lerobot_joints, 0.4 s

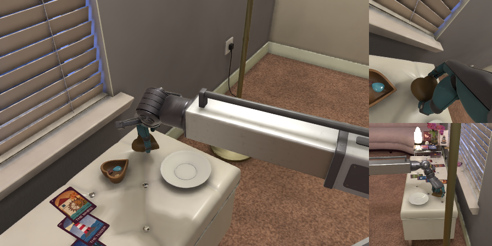R joints -17 88 282 -29 -64 54, 883 181 59, 0 0 -100, 87 -50 0, 65, tips 15 8 122, 24 87 123, 6 88 123, -8 29 64, -17 31 56. Torso joints 201. Camera 294 622 700, 54 -57 -62, -73 -69 -1
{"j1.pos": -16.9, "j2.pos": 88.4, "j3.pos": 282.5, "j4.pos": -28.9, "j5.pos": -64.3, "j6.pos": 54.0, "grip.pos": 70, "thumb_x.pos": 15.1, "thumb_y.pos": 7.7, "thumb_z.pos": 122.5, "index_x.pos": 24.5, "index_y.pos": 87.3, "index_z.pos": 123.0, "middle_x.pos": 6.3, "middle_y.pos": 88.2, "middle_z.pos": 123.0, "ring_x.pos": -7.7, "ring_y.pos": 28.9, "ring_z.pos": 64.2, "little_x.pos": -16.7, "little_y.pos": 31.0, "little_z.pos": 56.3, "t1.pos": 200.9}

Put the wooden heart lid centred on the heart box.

{"j1.pos": -16.7, "j2.pos": 88.5, "j3.pos": 275.1, "j4.pos": -19.8, "j5.pos": -57.0, "j6.pos": 35.5, "grip.pos": 54, "thumb_x.pos": 16.1, "thumb_y.pos": 35.2, "thumb_z.pos": 117.5, "index_x.pos": 21.6, "index_y.pos": 72.8, "index_z.pos": 123.0, "middle_x.pos": 6.6, "middle_y.pos": 73.7, "middle_z.pos": 121.0, "ring_x.pos": -8.1, "ring_y.pos": 28.3, "ring_z.pos": 62.6, "little_x.pos": -16.0, "little_y.pos": 31.0, "little_z.pos": 57.1, "t1.pos": 200.9}
